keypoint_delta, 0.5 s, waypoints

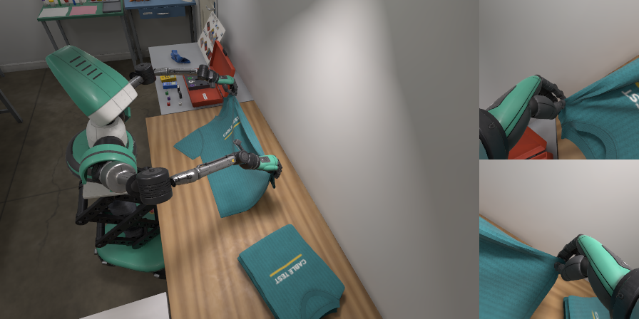R 174 887 734, 30 95 9, 90 -32 28, 0, tips 14 45 121, 17 59 126, 3 56 125, -12 51 122, -27 53 109. L -7 882 1305, 30 95 12, -90 32 -29, 0, tips 20 -49 121, 25 -59 127, 4 -49 123, -12 -49 122, -28 -51 109. Base. Camera 1100, 3 74 67, 100 -4 0

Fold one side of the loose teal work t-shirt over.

R500454500528492508526487508t505527484i503477491m501490495r500501500l500501500 L500454500527491509525487508t500474485i494525489m501503498r500499500l500499500 B500500500
